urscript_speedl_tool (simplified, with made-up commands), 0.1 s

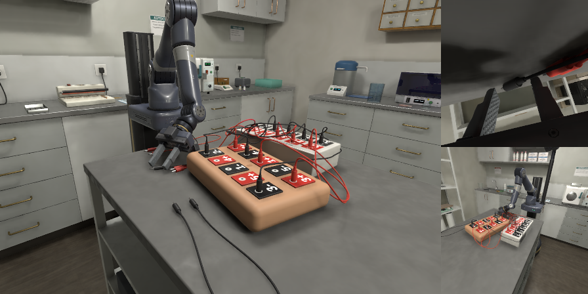R -178 301 686, -39 52 -76, 89 0 -46, 42. Base. Camera 1170, 1 34 94, 100 -2 0

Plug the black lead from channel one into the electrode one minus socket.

speedl(in_tool([0.009, 0.000, 0.005, 0.00, 0.00, 0.00]), a=5)
rq_move(157)
set_base([0.000, 0.000, 0.00])
